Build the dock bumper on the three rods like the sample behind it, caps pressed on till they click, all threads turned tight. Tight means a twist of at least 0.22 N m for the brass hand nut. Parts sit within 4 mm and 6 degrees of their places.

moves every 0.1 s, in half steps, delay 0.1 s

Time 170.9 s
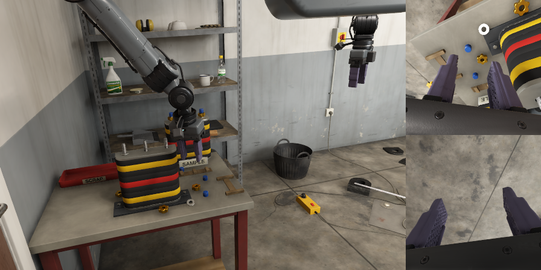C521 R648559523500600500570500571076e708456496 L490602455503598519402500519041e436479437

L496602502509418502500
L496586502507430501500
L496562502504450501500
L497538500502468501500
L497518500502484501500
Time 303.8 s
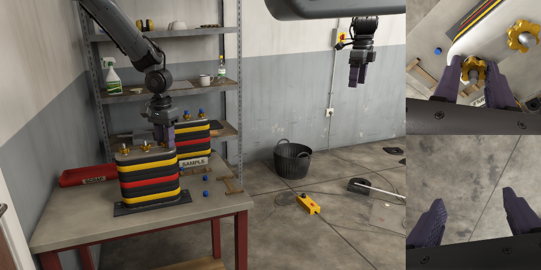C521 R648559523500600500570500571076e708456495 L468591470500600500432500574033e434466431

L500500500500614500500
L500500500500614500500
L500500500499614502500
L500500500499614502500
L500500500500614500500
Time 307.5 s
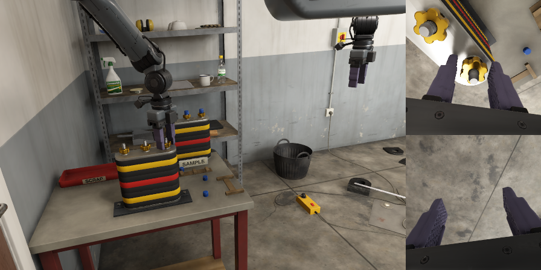C521 R648559523500600500570500571076e708456495 L468591470500600501538499593042e434466431

L500500500500386500500
L500500500500386500500
L500500500498386499500
L500500500498386499500
L500500500500386500500
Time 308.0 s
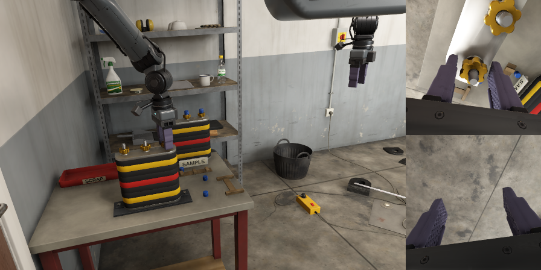C521 R648559523500600500570500571076e708456495 L468591471500600500435500576042e434467431

L500500500500388500500
L500500500500386500500
L500500500500386500460
L500500500500386500460
L500500500500394500460
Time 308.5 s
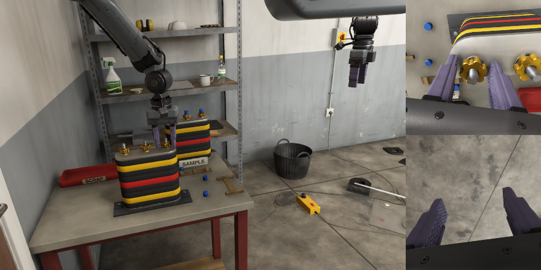C521 R648559523500600500570500571076e708456495 L468591470500600500402500478042e434467431

L500500500500434500500
hold
L500500500500498500466
hold
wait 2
L500500500500548500500
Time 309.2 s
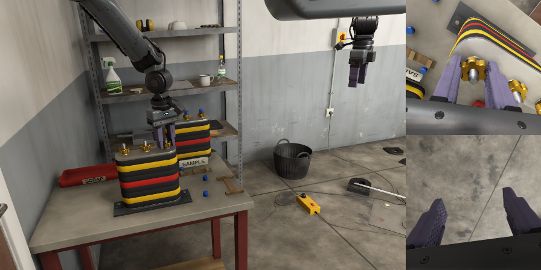C521 R648559523500600500570500571076e708456495 L468591471500600500419500442033e434467431

L500500500500596500500
L500500500500610500500
L500500500500612500500
L500500500500612500500
L500500500500608500500
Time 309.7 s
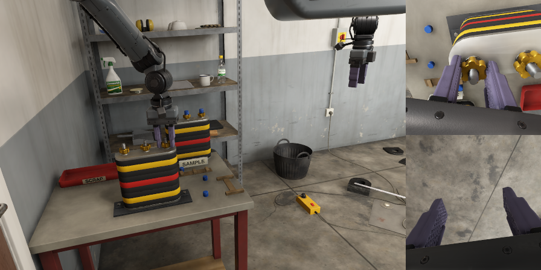C521 R648559523500600500570500571076e708456495 L468591471500600500404500527033e434467431

L500500500500590500500
L500500500500570500500
L498500499500560500500
L498500499500558500500
L500500500500558500500
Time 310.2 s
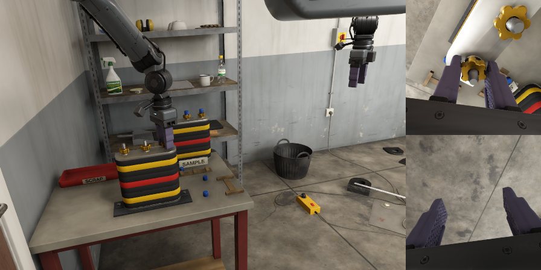C521 R649559523500600500570500571076e708456495 L468591471500600500448500585033e434467431

L500500500500560500500
L500500500500560500500
L498500499500558500500
L498500499500544500500
L500500500500484500500
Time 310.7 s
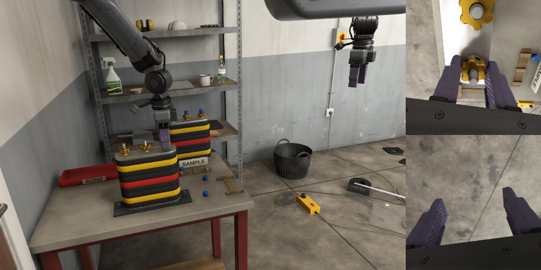C521 R649559523500600500570500571076e708456495 L468591470500600500497500600033e434467431

hold
hold
hold
hold
L500500500500520500500
L500500500500538500500
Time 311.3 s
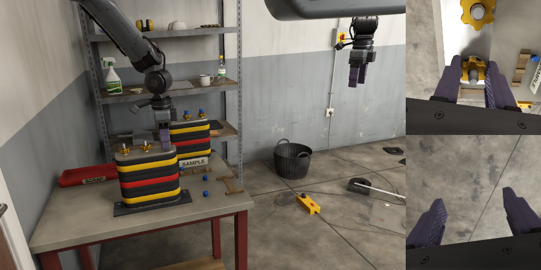C521 R648559523500600500570500571076e708456495 L468591470500600500489500599033e434467431

L500500500500530500500
L500500500500514500500
hold
hold
L500500500500504500510
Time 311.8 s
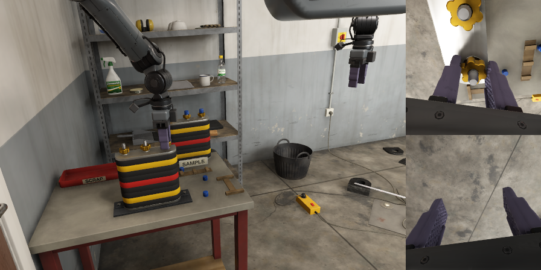C521 R648559523500600500570500571076e708456495 L468591470500600500504500600034e434467431

L500500500500504500508
hold
hold
hold
hold
hold
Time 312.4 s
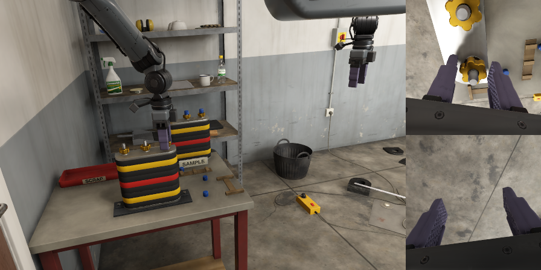C521 R648559523500600500570500571076e708456495 L468591470500600500506500600042e434467431

hold
L500484500
L503470500
L513464503
L530466503500500500491
L554478506500506500500
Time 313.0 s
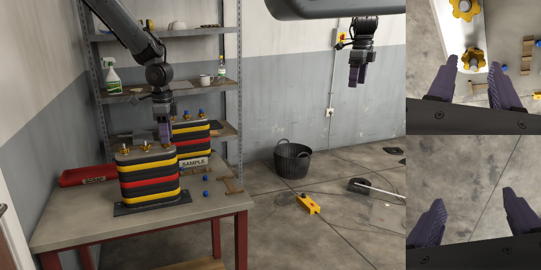C521 R648559523500600500570500571076e708456495 L471584471500600500506500600042e433462431

L572498508500512500500
L584530509500522500500
L581558510500530500500
L568580507500538500500
L549594505500544500500
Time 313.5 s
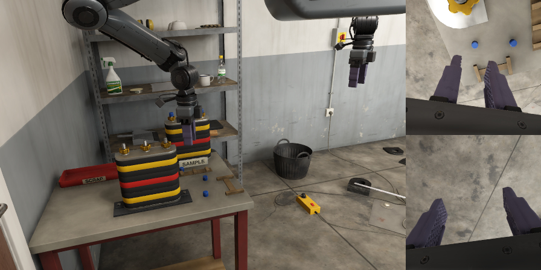C521 R649559523500600500570500571076e708456495 L491594473500600500530500596033e439489432

L533606503500548500500
L522610502500546500500
L514600501502540501500
L512586501502534501500
L509562502500526500500
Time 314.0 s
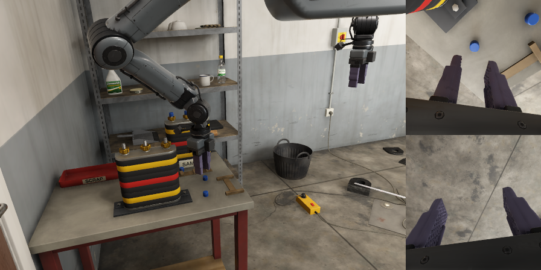C521 R648559523500600500570500571076e708456495 L498622473500600500565500576033e449509432

L506538502500518500500
L502518501
hold
hold
hold
L500514500
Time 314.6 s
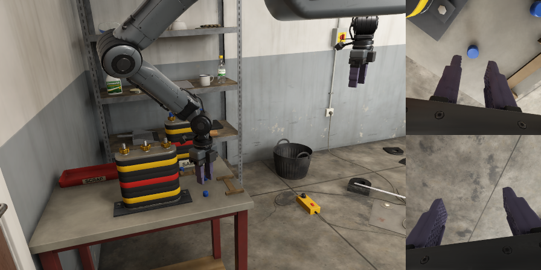C521 R648559523500600500570500571076e708456495 L499628474500600500571500571033e452512433

L500530500
L500544500
L499552502
L500546500
L501534498
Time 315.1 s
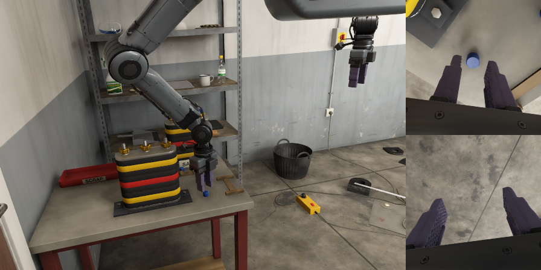C521 R648559523500600500570500571076e708456495 L498638474500600499570501571033e457518434

L498522499
L500512500503500500467
L500506500
L498502499500500500500
hold
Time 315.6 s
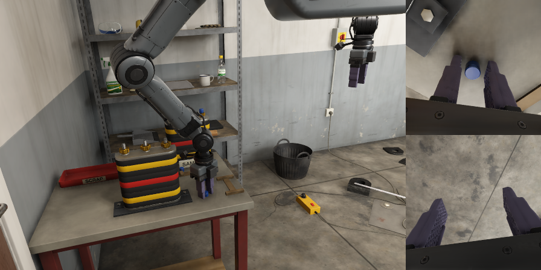C521 R648559523500600500570500571076e708456495 L498643473500600501570500571033e458519434

hold
hold
L500498500
L500490500
L500478500
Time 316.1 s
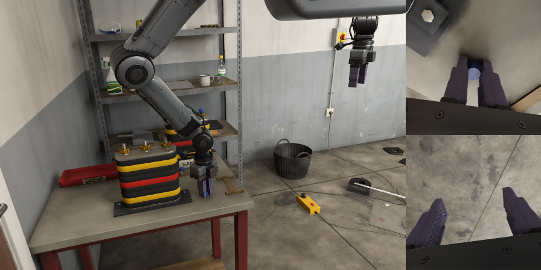C521 R649559523500600500570500571076e708456495 L499642474500600500571500571018e458519434

L496454499
L491430498
L482406497
L478388496
L474376495
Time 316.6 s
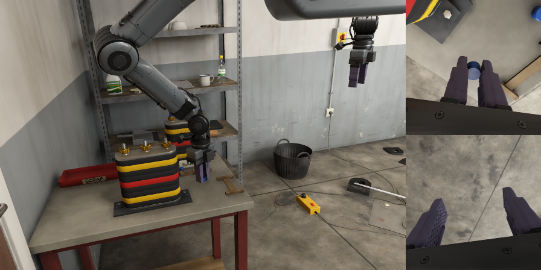C521 R648559523500600500570500571076e708456495 L495620473500600501571500571018e447505432

L472372494
L469374494
L465378493
L452394490
L434414487
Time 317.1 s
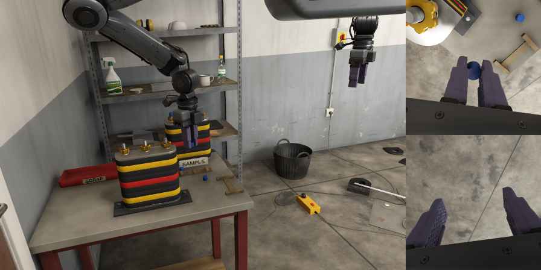C521 R649559523500600500570500571076e708456495 L485587471500600501571500571018e435476432

L412442483
L395468479
L380486478
L373496477
L379502477
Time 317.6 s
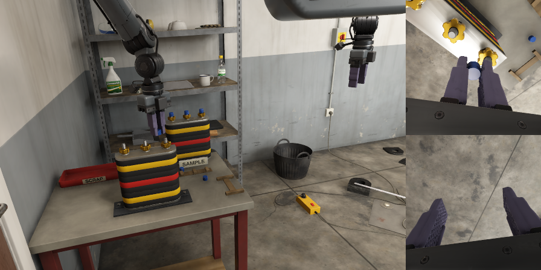C521 R648559523500600500570500571076e708456495 L456578466500600500570500571018e435445431

L392506479
L417510483
L441510487
L468510493
L488510496
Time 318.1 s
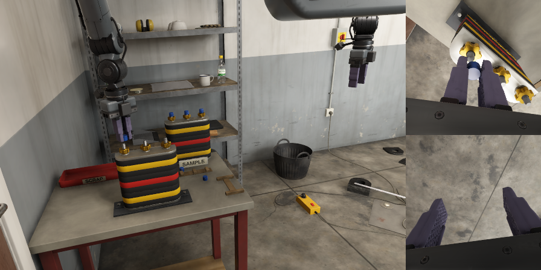C521 R648559523500600500570500571076e708456495 L435580462500600500571500571018e435441431

L498506499
hold
hold
L500502503
L499504504
L496506505
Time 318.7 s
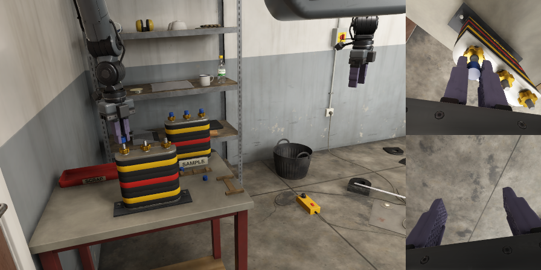C521 R648559523500600500570500571076e708456495 L435581462500600500571500571018e435443431

L498508503
L500510500
L501512498
L500512500
L499512502
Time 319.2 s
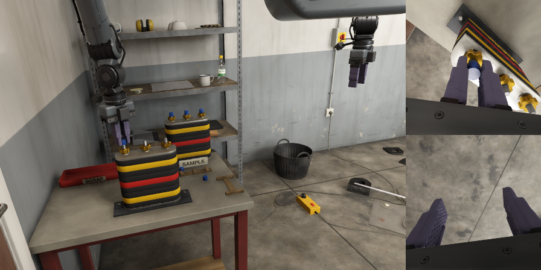C521 R648559523500600500570500571076e708456495 L435584462500600500571500571018e435446431

L500508500
L499502502500500500514
hold
hold
hold
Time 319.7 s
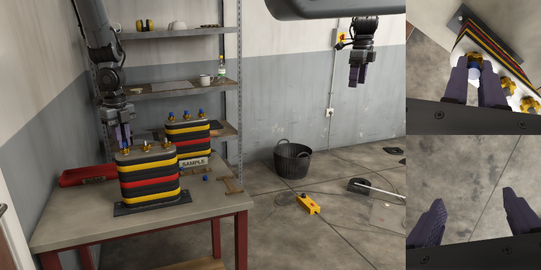C521 R649559523500600500570500571076e708456495 L435585462500600500571500571018e434447431

hold
hold
hold
hold
L503486502
L507472508502502501500
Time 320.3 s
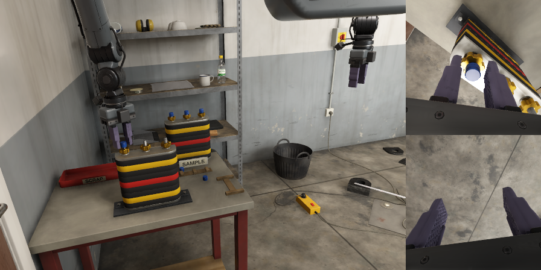C521 R648559523500600500570500571076e708456495 L435585462500600500571500571032e435446431

L514460524503506502500
L528458542505510504500
L539474561507514508500
L547500570508518509500
L552536576509520507500
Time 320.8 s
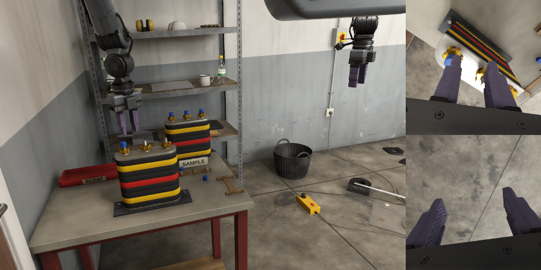C521 R648559523500600500570500571076e708456495 L442577473496600505577500564032e435445432

L553566579509520507500
L552584576512522507500
L551590578512522507500
L550594576512520507500e526638512
L552594576514520508500
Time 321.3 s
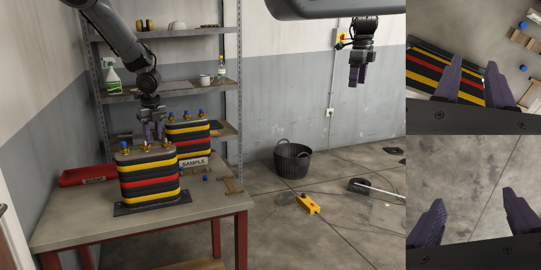C521 R648559523500600500570500571076e708456495 L456597495492598516588500547032e437483433

L552594576514522508500
L552592573514522505500
L544582567512518504500
L535570555512514504500
L525550540509512502500
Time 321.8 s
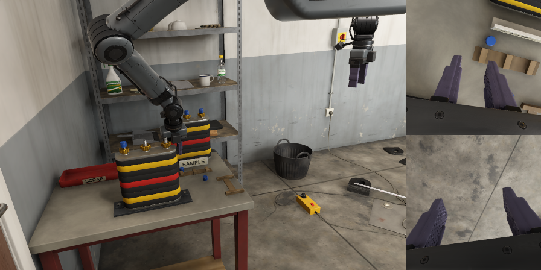C521 R649559523500600500570500571076e708456495 L470621515491595529595500530032e450509440

L516532525506508502500
L505514514
hold
hold
L498500499
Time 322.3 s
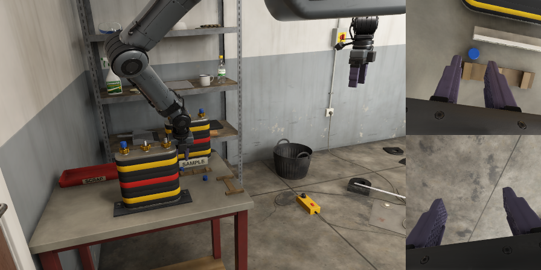C521 R648559523500600500570500571076e708456495 L474627519491594533597500525032e453513442

hold
hold
L499512504504500501500
L497528510509500502500
L499542514510500503500
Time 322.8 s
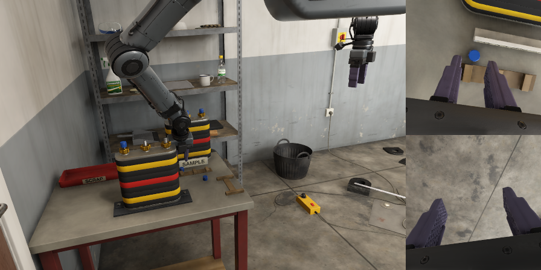C521 R648559523500600500570500571076e708456495 L473630520491593536597500525032e455515442

L498548519512500504500
L497542518510500503500
L497532510
L497520508
L501512506500500500467
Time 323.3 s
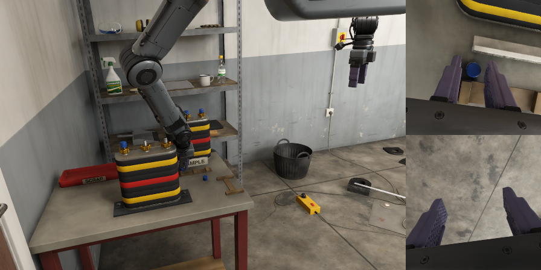C521 R648559523500600500570500571076e708456495 L473640524489590542597500525032e462522445

L500506503
hold
hold
hold
hold
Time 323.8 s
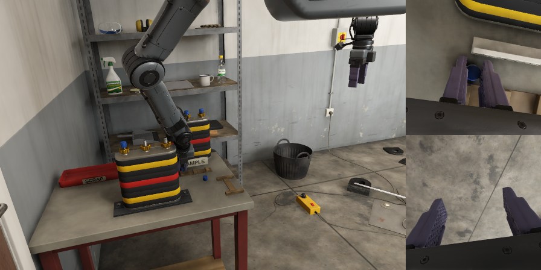C521 R648559523500600500570500571076e708456495 L473641525489590542597500525018e462522446

L498498499
L501492496
L502482491
L499464482
L495444468
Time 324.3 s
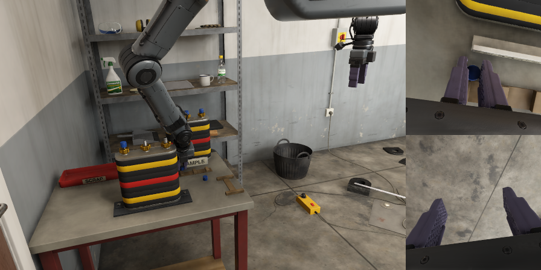C521 R649559523500600500570500571076e708456495 L473637522489590542597500526018e459519443

L487426455
L483412444
L478402437
L473400436
L472398435
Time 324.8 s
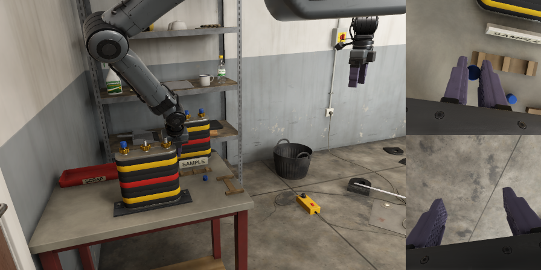C521 R648559523500600500570500571076e708456495 L468612507489590542597500526018e442496432

L472398432
L472400432
L472402432
L468412427
L465426422
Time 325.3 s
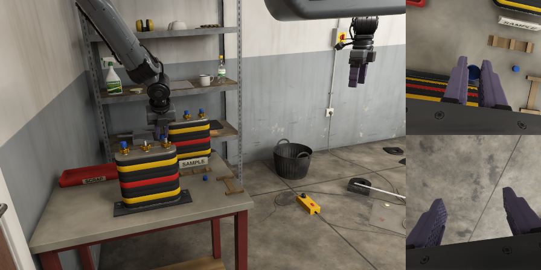C521 R648559523500600500570500571076e708456495 L459585488489590542597500526018e433458430

L466450420
L466472423
L472492435
L478506453
L487512475
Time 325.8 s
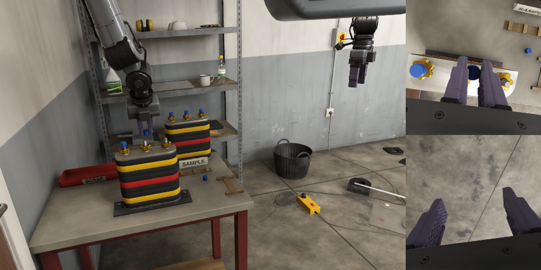C521 R648559523500600500570500571076e708456495 L451578469489590542597500525018e435443433

L494510488
L498506496
hold
hold
hold
L502502501
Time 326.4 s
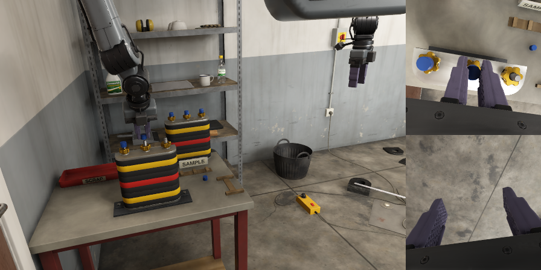C521 R648559523500600500570500571076e708456495 L451580468489590542597500525018e435444433

L502504501
L502506501
L502508501
L500510500
L500512500
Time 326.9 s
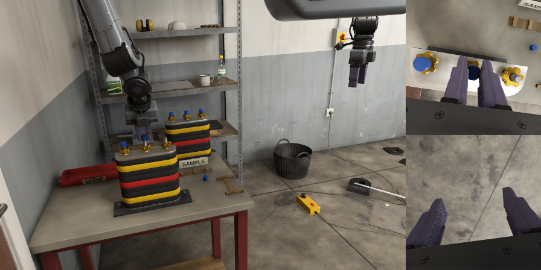C521 R648559523500600500570500571076e708456495 L451582468489590542597500525018e434447432

L500512500
L500510500
L500506500
L500504500500500500515
hold
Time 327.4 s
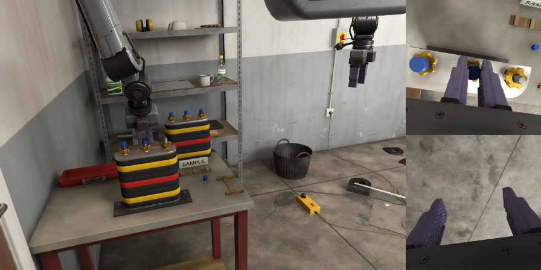C521 R648559523500600500570500571076e708456495 L451584468489590542597500525018e434449431

L500498500
hold
hold
hold
hold
